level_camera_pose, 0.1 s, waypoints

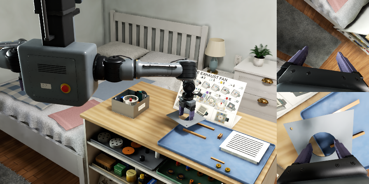R 310 929 1577, 1 100 1, 60 0 -80, 72. L -672 823 1708, 0 100 1, 98 0 -21, 94. Base. Camera 1004, 1 44 90, 100 -2 0
R577732644501600501560500420072 L332706677500600501598500479094 B500500500

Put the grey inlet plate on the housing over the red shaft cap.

R557725657501600501535500406082
